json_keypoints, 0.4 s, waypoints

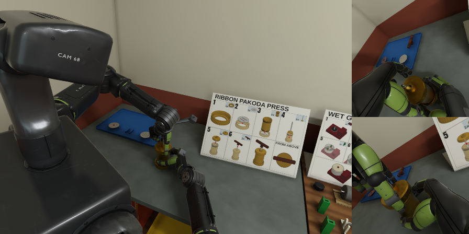R 456 206 44, -30 88 -37, 95 32 0, 51, tips 15 14 124, 24 80 125, 6 80 125, -10 43 56, -22 42 51. L 455 209 105, 0 -1 -100, -43 -90 1, 83, tips 15 2 124, 24 -96 125, 6 -96 125, -10 -40 66, -21 -39 59. Base. Camera -16 -346 669, 60 62 -50, 74 -67 5
{"right": {"points": [492.3, 100.3, 88.7, 422.6, 194.1, 43.6, 490.1, 217.2, 43.7], "thumb": [15.0, 13.8, 124.3], "index": [23.9, 80.0, 125.3], "middle": [6.3, 80.3, 125.3], "ring": [-10.0, 42.9, 55.8], "little": [-21.9, 41.7, 50.6]}, "left": {"points": [455.7, 210.0, 224.9, 433.1, 162.8, 105.4, 477.2, 255.3, 104.4], "thumb": [15.1, 1.8, 124.5], "index": [24.0, -95.7, 125.3], "middle": [6.1, -95.7, 125.4], "ring": [-9.6, -40.0, 65.8], "little": [-21.5, -39.0, 59.3]}, "base": [0.0, 0.0, 0.000]}

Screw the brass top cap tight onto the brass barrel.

{"right": {"points": [492.3, 99.8, 88.9, 429.7, 195.9, 43.8, 482.9, 214.2, 44.0], "thumb": [16.2, 41.0, 118.5], "index": [22.6, 66.0, 123.5], "middle": [5.6, 66.2, 122.3], "ring": [-10.1, 43.2, 55.7], "little": [-21.5, 41.7, 50.5]}, "left": {"points": [456.5, 208.3, 226.6, 466.1, 158.4, 106.4, 445.3, 259.1, 106.9], "thumb": [14.6, 2.6, 124.4], "middle": [6.1, -96.0, 125.3], "ring": [-9.6, -40.1, 65.8], "little": [-21.3, -38.9, 59.3]}, "base": [-0.2, -0.1, 0.000]}
